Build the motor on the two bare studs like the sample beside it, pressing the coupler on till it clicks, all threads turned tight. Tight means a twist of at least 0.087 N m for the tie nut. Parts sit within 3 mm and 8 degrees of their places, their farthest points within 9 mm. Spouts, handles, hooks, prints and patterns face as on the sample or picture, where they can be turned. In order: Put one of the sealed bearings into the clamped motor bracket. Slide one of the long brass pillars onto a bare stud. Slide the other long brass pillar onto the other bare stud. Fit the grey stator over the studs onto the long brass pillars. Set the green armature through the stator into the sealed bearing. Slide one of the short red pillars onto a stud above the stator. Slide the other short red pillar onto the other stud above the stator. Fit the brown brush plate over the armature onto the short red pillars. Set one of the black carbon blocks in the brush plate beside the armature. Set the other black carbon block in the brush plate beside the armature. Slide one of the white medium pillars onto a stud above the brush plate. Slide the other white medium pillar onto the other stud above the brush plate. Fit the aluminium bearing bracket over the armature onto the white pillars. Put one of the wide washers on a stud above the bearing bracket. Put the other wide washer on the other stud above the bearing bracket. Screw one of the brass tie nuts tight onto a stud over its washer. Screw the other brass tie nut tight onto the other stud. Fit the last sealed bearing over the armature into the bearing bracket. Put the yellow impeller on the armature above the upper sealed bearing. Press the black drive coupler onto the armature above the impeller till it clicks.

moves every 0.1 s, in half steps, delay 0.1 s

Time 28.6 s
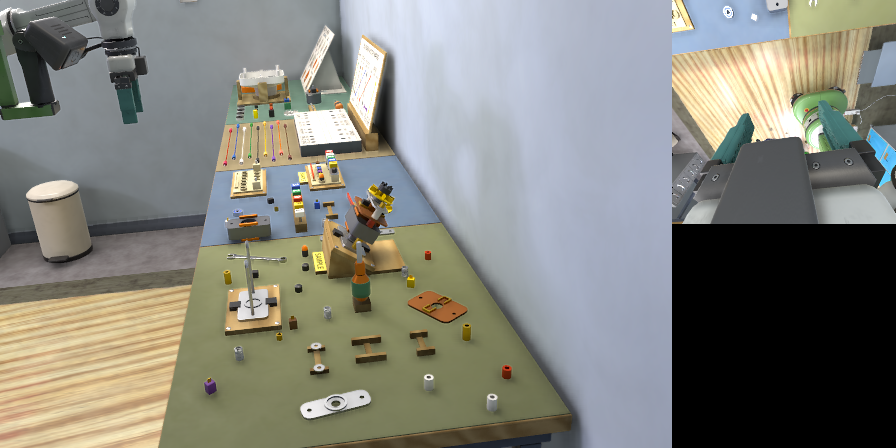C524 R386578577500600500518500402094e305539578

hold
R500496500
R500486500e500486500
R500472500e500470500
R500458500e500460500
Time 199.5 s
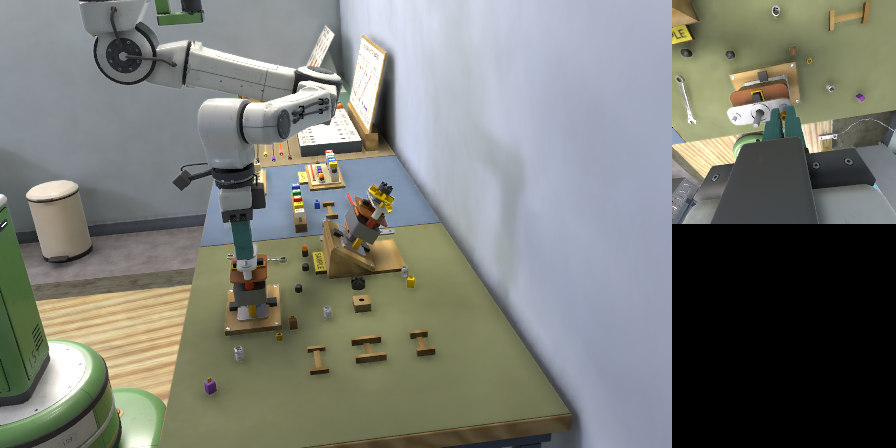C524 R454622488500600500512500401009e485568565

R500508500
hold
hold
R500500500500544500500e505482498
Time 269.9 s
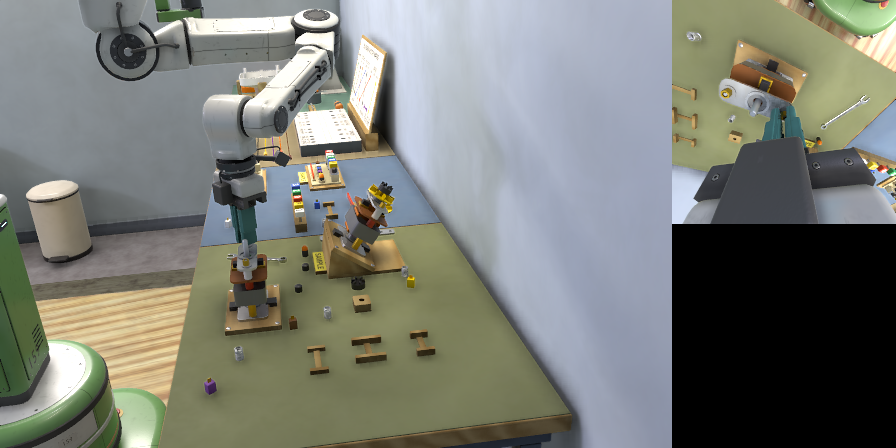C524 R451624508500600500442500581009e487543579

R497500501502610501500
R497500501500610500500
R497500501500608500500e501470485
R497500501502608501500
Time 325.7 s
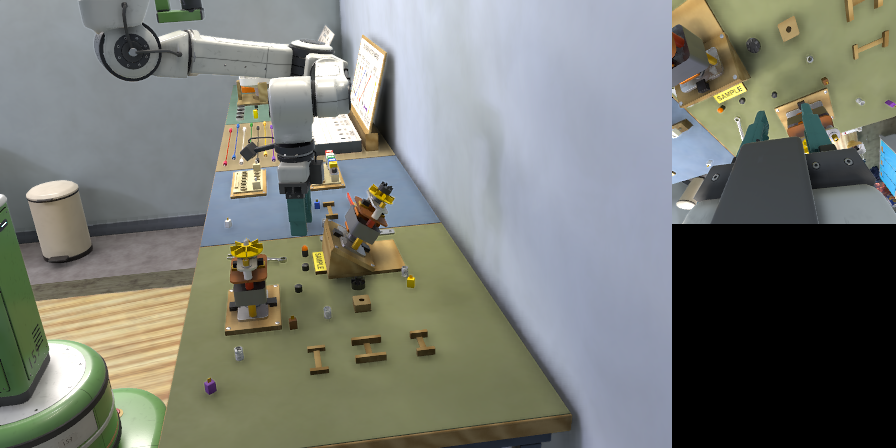C524 R480619508500600500491500400049e482558590

R584554531501482498495
R575560528500484500500
R554570520498490499497
R528578510499494497500
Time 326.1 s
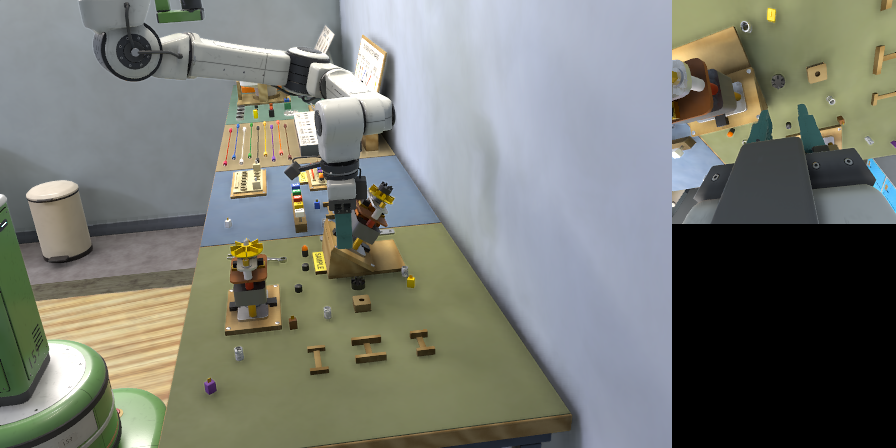C524 R498631514499600500504500400039e479563594

R508572503501498498500e493532491
R500550500
R500526500
hold
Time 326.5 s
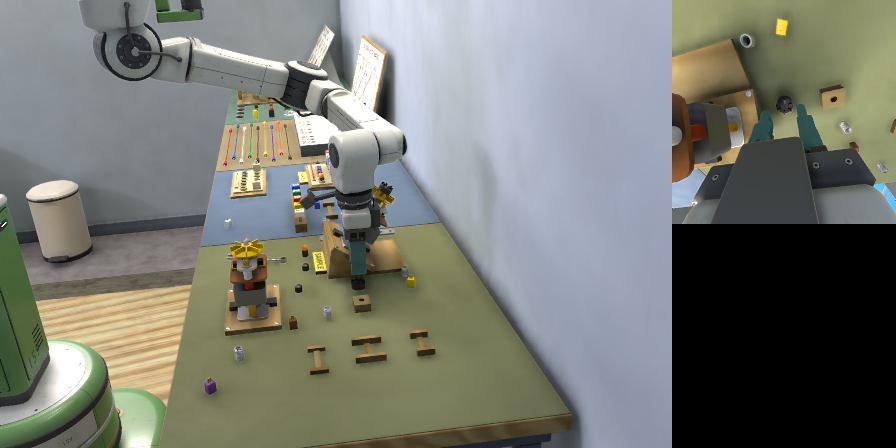C524 R502645516500600500506500400036e477570593

hold
hold
hold
R500506500500496500500
R498512499500494500500
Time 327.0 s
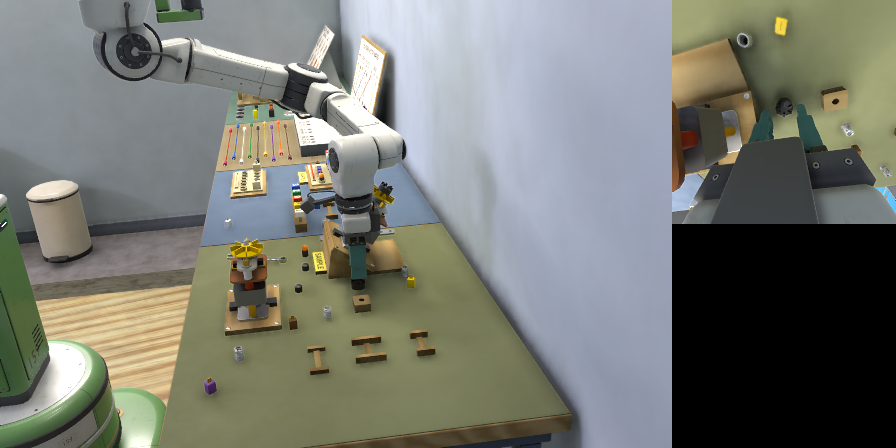C524 R502647516500600500506500400036e477571593

R498524499500494500500
R498530499500496500500
R498528499
R500520500
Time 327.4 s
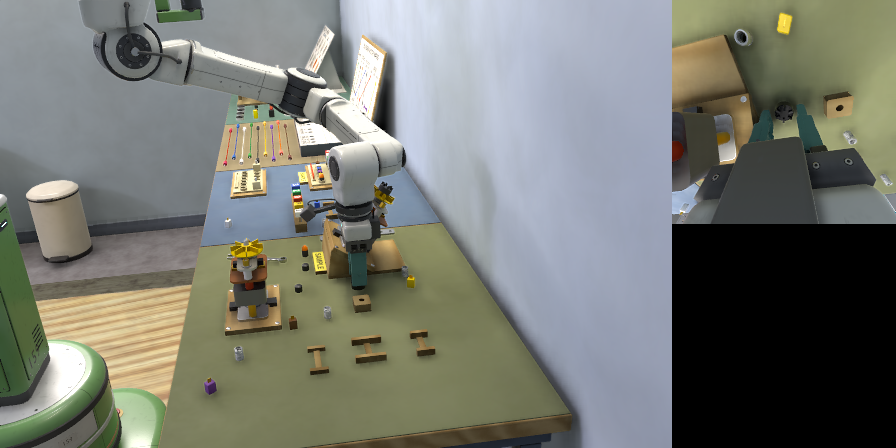C524 R502651516500600500510500401036e476574592

hold
R500502500
R500500500500498500464
hold
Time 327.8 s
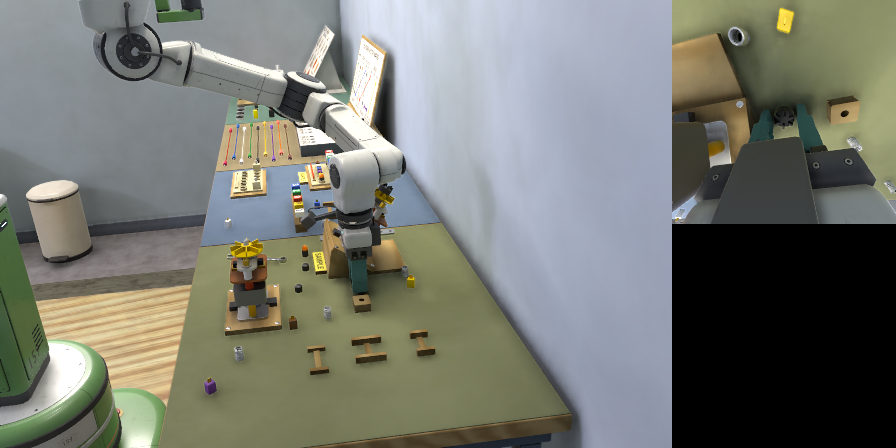C524 R502654516500600500510500401036e475576592

hold
hold
hold
hold
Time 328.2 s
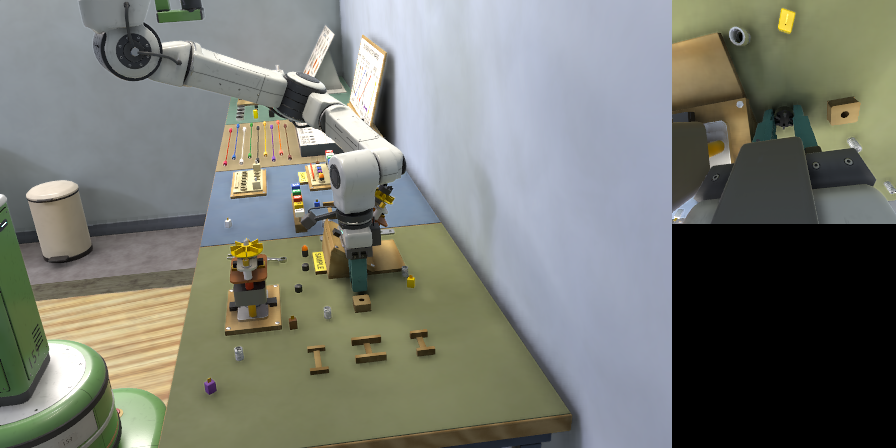C524 R502654516500600500511500401027e475576592

R498496499
R498488499
R500474500e507482505
R496450499500502500500e510470508
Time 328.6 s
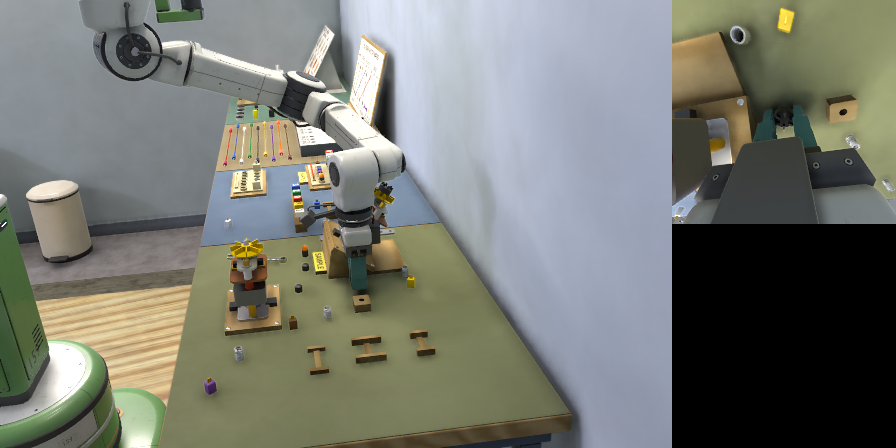C524 R502652516500600500511500401027e476575592

R491430497e509464510
R468424488500504500500e510464508
R446426480500508500500e511464504
R428430475499510502500
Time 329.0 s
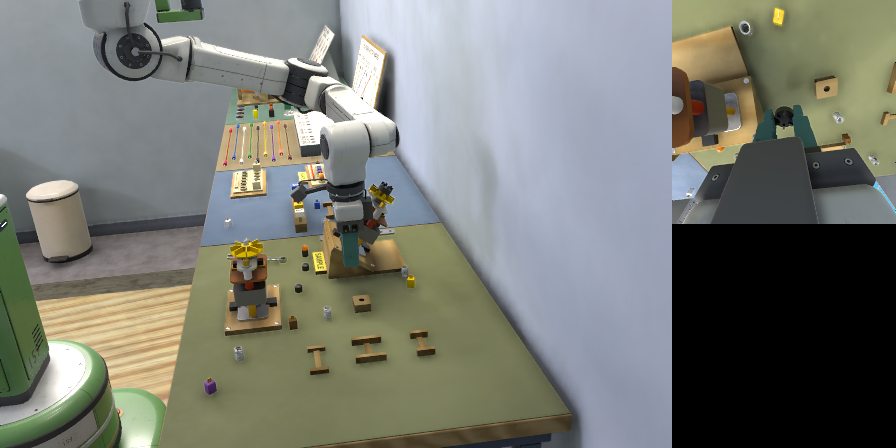C524 R495636513501600500507500400027e478567594

R425434472499512502500
R421440471502512501500
R419442470502512501500e518476475
R417444471500512500500e518476468
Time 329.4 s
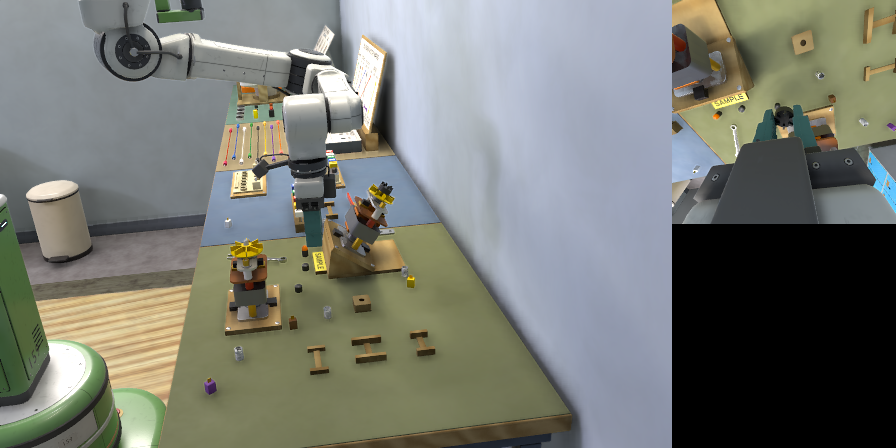C524 R481624508500600500500500400027e480563591

R417446469499512502500e519478460
R417448469499512502500
R419454470500512500500
R431468474500510500500
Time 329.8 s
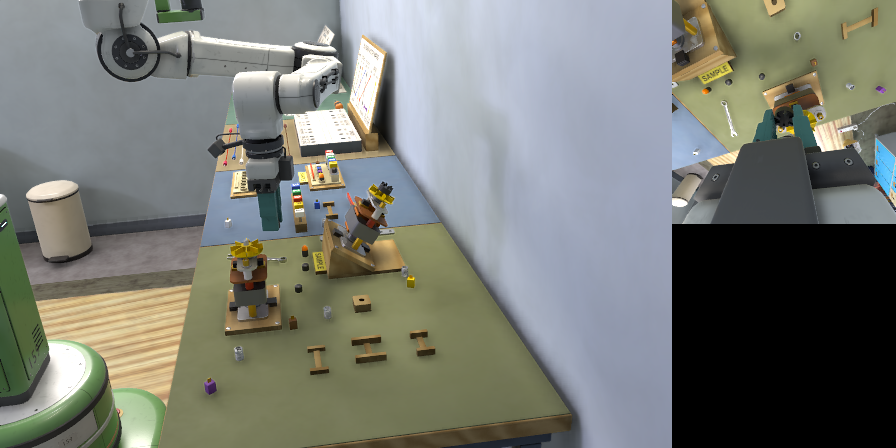C524 R463613502500600500491500400027e484558583

R446482480500508500500
R466500489
R485514494499502502500
R496514499
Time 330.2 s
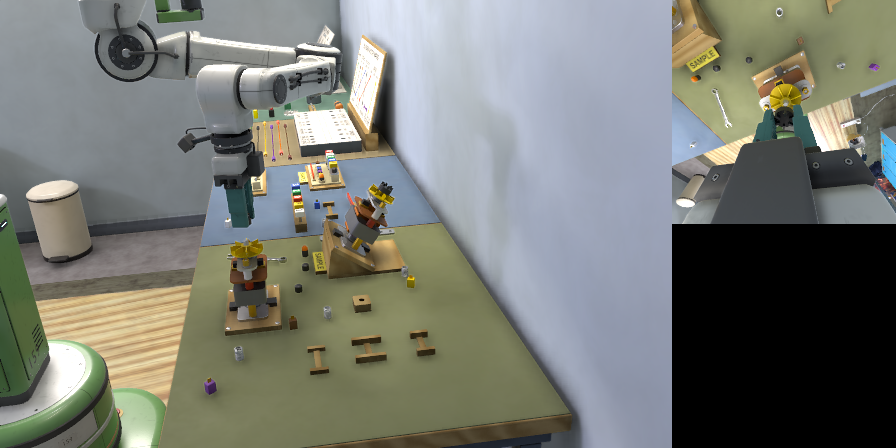C524 R453610498501600500486500401027e486558574

hold
hold
hold
R501510498500498500500
R503520497e498502495
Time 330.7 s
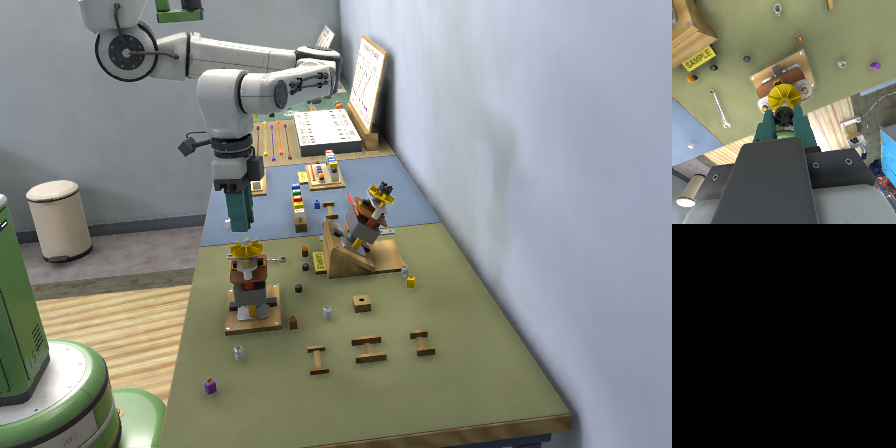C524 R452612498500600500486500401027e486559574

R503524497502498501500
R501522498500498500500
R500520500500498500500
R500520500
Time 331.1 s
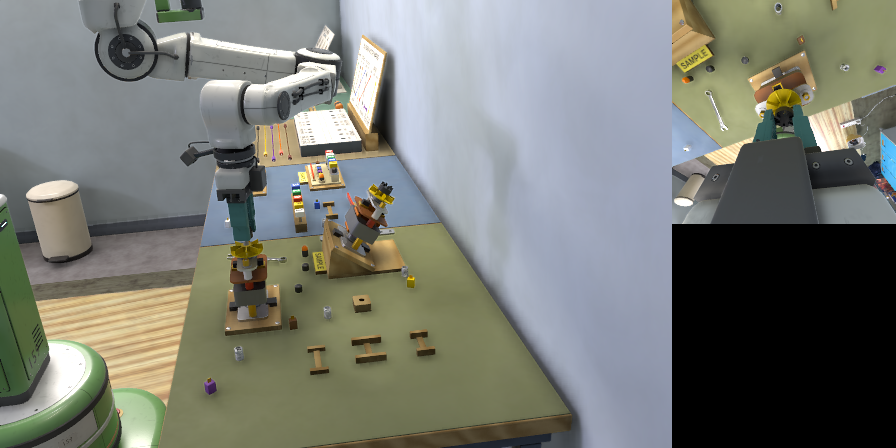C524 R453616498500600500487500401027e486561574

R498518499
R497518501
R499522502
R499526502
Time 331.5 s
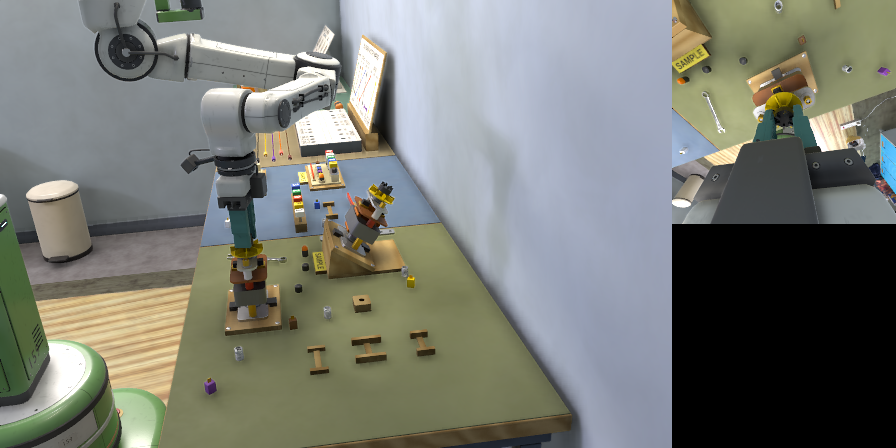C524 R453619498500600500488500401027e485563574

R497526501
hold
hold
R499512502
R500500500
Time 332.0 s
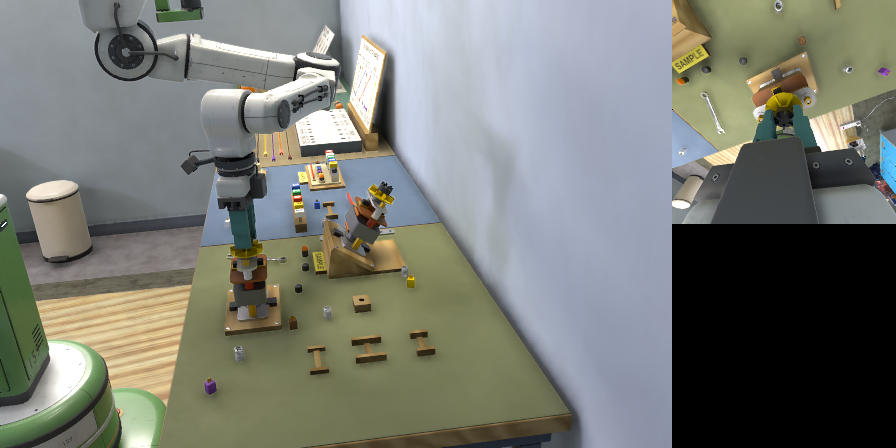C524 R453619498500600500488500401027e485563574

R500498500
hold
hold
R500498500500500500510
R500498500500500500509
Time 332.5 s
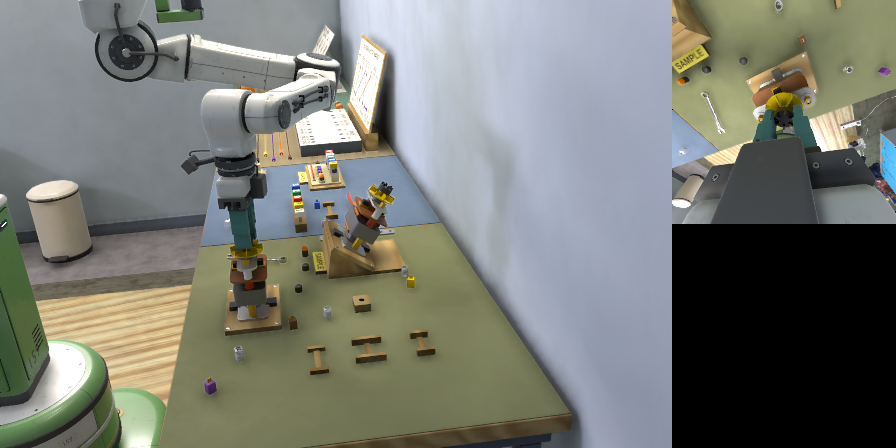C524 R453619498500600500488500401027e485563574

hold
hold
R500492500
R500482500
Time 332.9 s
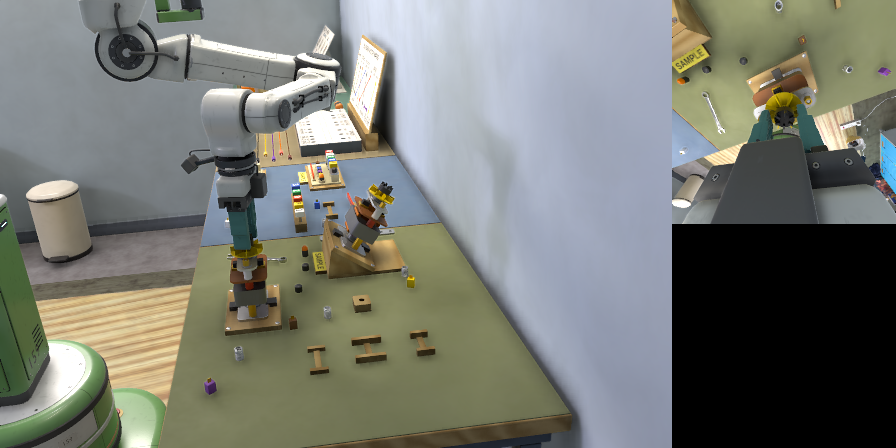C524 R453619498500600500488500401036e485563574

R498464499
R498444499e509464493
R494428493500500500524e513454483
R482420485e512454466
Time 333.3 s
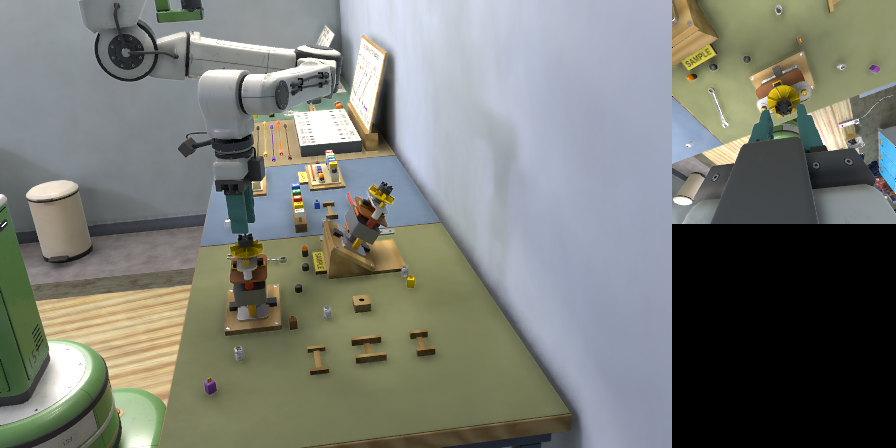C524 R453610498500600500488500401036e486559573

R473422475e513454454
R470430472e512434451
R475444476e508426460
R483462483e503452469
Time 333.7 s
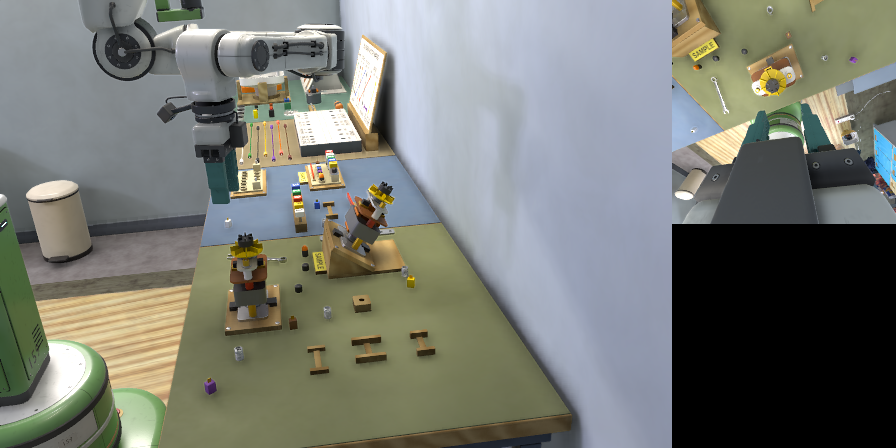C524 R447594493500600500488500401052e489547564

R490480492
hold
R498496499
hold
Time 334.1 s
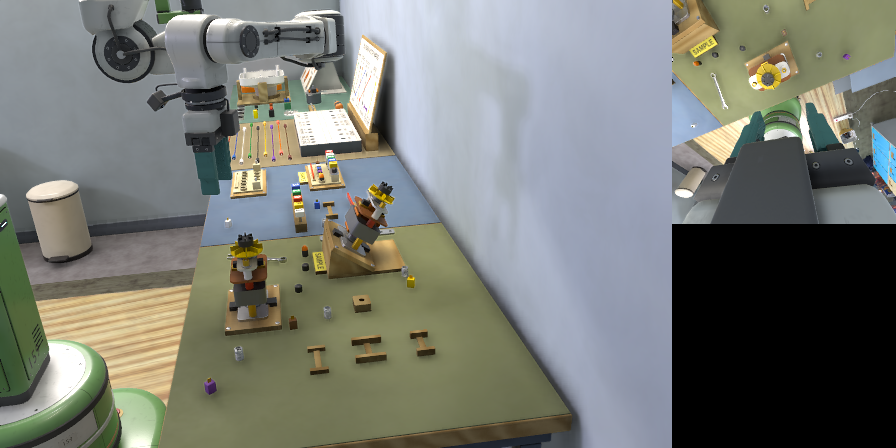C524 R446590491500600500488500401060e489540560

hold
R507510505500500500460
R513522511500500500460
R520540520500500500460
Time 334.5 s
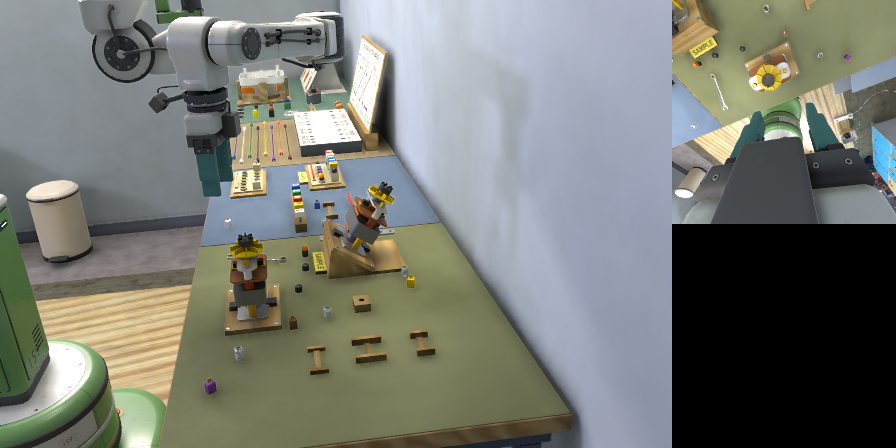C524 R446591492500600500488500401060e489541561

R526556527500500500460
R526562527500500500460
R520560520500500500461
R513554511e494528523
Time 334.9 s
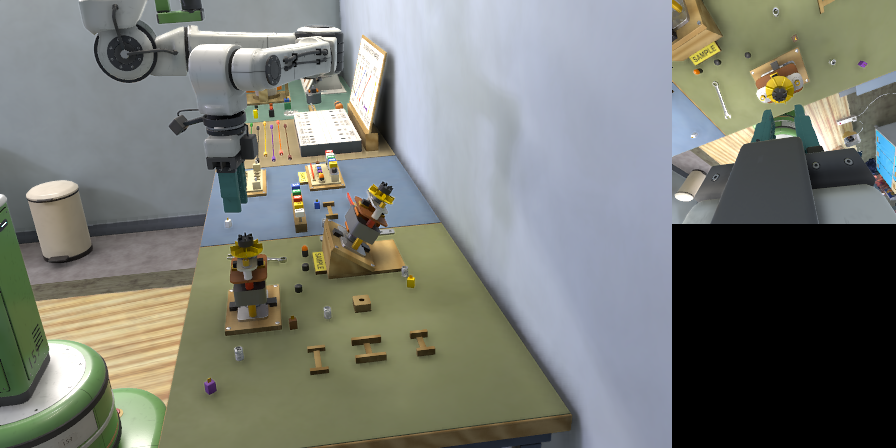C524 R452603497499600500488500401026e488548570

R507550505e495520509
R501540503
R499530502
R500514500
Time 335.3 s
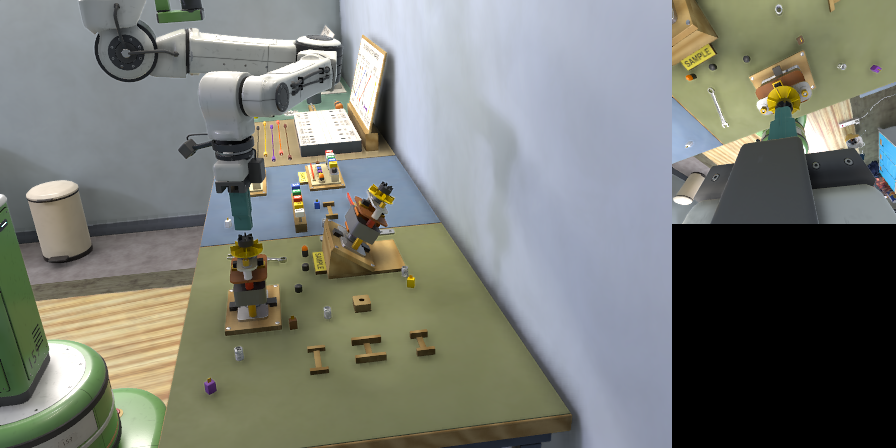C524 R453613498499600500488500401000e487554573

R500504500
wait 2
R500506500
R500514500
R497520501
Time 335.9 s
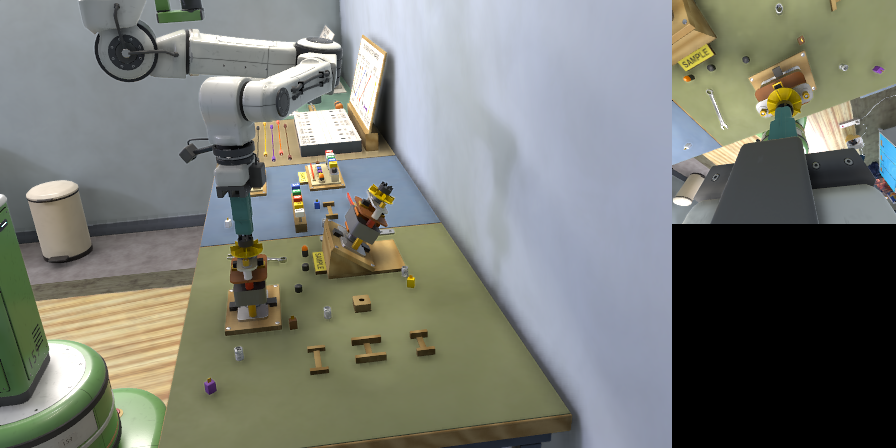C524 R453615498500600500488500401000e487555573

R497522501
R497530501
R497536503
hold
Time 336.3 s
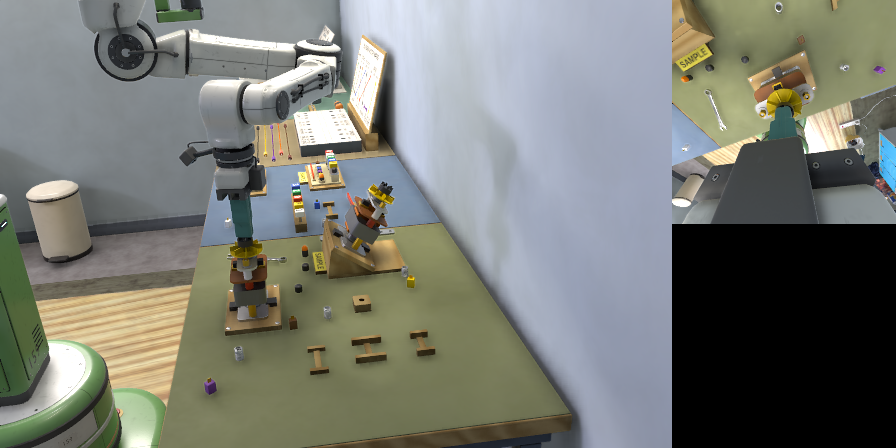C524 R453616498500600500488500401000e487556573

hold
hold
R499528502
R502516501
R502500501
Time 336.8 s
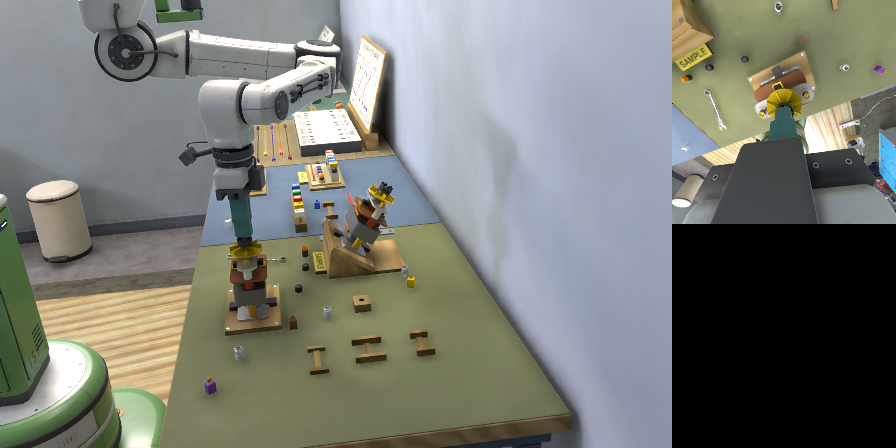C524 R452616498500600500488500401000e487557573

R502482501
R500456500e505468498
R498434506501500498540
R494426521501500498540
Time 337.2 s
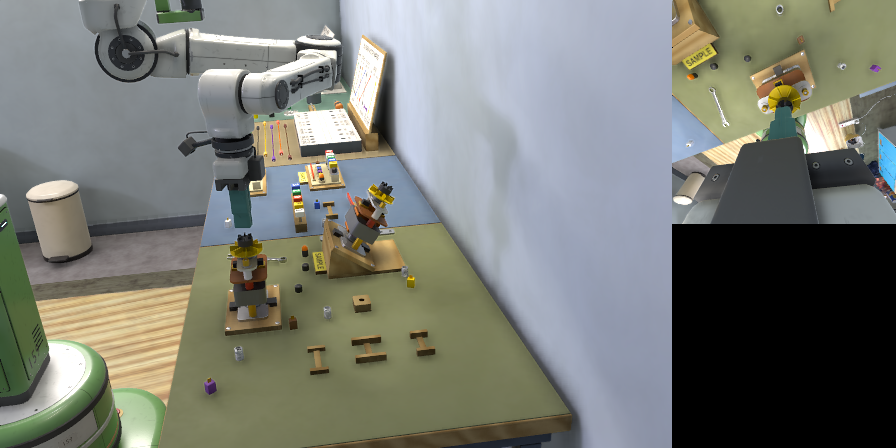C524 R453609498500600500488500401000e487554573

R490426539500500500540
R488432543499500502540
R488442538500500500540
R492460527500500500540
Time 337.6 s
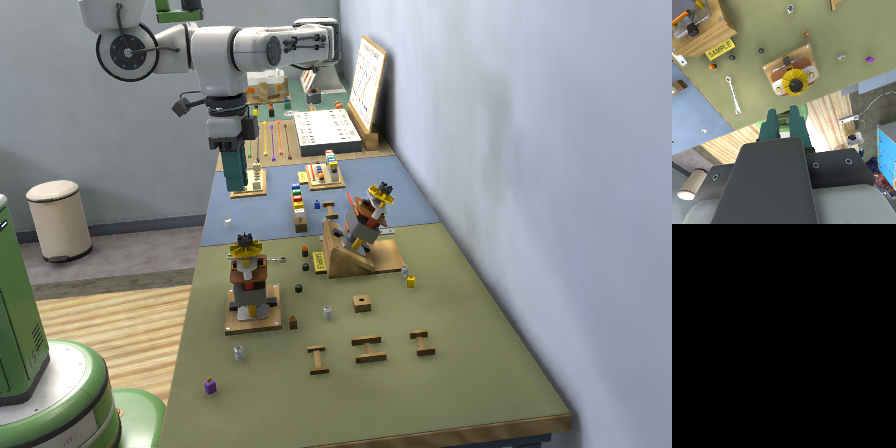C524 R451594506500600500488500401023e487545579

R496476518500500500533
R497490508
hold
hold
